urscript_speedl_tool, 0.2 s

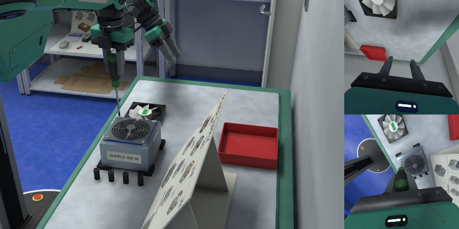R -163 527 1128, 1 100 0, 88 -1 -47, 29. L 6 593 1361, 54 82 -17, 30 0 95, 50. Base. Camera 795, 0 52 86, 100 0 0

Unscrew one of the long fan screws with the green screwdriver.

speedl(in_tool([0.002, -0.003, 0.001, -0.01, -0.03, 2.06]), a=5) # right
rq_move(255) # right
speedl(in_tool([0.000, 0.000, 0.000, 0.00, 0.00, 0.00]), a=5) # left
rq_move(139) # left
set_base([0.000, 0.000, 0.00])
